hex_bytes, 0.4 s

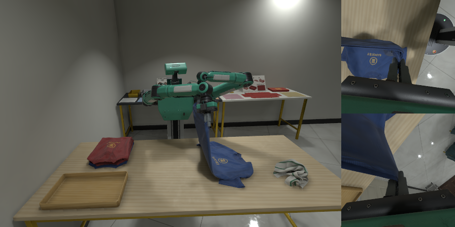R 195 417 927, 1 87 -50, 77 -33 -55, 3. L 190 417 1310, -17 98 -11, -3 11 99, 4. Base. Camera 797, -1 35 94, 100 3 0

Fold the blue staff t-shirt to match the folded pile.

8027FD804800800800FFE800800800800800800F37800800800
